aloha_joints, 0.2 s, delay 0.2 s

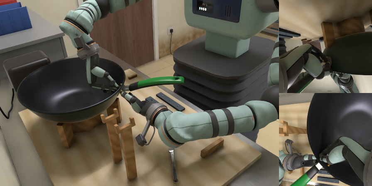R joints 70 40 -56 81 122 -92 128, 508 -31 1016, -41 78 -46, 44 -27 -86, 0, tips 11 34 104, 18 39 105, 3 39 104. L joints 35 21 -29 74 147 -74 146, 495 -19 1003, 30 -78 55, 50 62 61, 0, tips 15 -28 90, 16 -45 92, 5 -36 62. Torso joints 301. Base. Camera 832 484 1397, -52 -65 -56, -75 66 -7
[0.615, 0.359, -0.511, 1.296, 2.568, -1.293, 2.548, 0.00, 0.015, -0.028, 0.090, 0.016, -0.045, 0.092, 0.005, -0.036, 0.062, 1.222, 0.696, -0.976, 1.409, 2.136, -1.600, 2.241, 0.00, 0.011, 0.034, 0.104, 0.018, 0.039, 0.105, 0.003, 0.039, 0.104, 0.301, 0.000, 0.000, 0.000]

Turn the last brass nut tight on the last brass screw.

[0.517, 0.375, -0.470, 1.552, 2.000, -0.995, 2.228, 0.00, 0.015, -0.034, 0.088, 0.017, -0.040, 0.089, 0.005, -0.036, 0.058, 1.219, 0.692, -0.979, 1.410, 2.131, -1.597, 2.243, 0.00, 0.013, 0.040, 0.102, 0.017, 0.038, 0.104, 0.003, 0.040, 0.104, 0.302, 0.000, 0.000, 0.000]
